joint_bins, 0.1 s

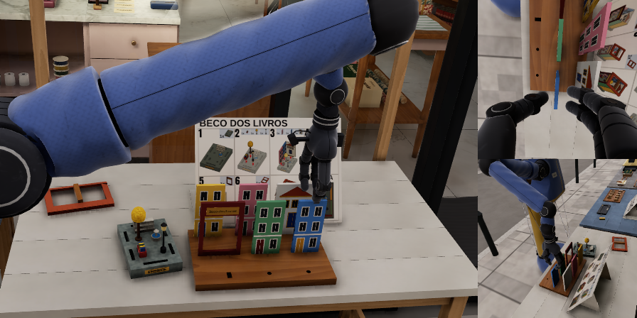R joints -7 112 -23 93 -58 20 98, 503 -881 212, 0 0 -100, 100 -6 0, 32, tips 0 -28 176, 15 26 178, -15 27 178. Torso joints 771. Base. Camera -678 -368 993, 84 -23 -49, -21 -97 8

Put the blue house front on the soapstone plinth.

128 127 128 128 128 127 128 51 128 130 128 128 126 128 128 126 128 128 128 128 128
